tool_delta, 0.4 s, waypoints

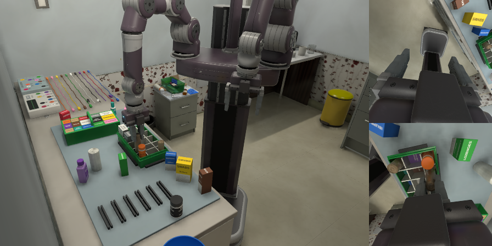R -178 593 897, 0 100 -1, -83 0 -56, 22. L 208 419 824, 0 100 0, -96 0 28, 94. Base. Camera 718, 1 50 86, 100 -2 0

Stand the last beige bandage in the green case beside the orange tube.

R500501527500500500499 L500500500500500500500 B500500500
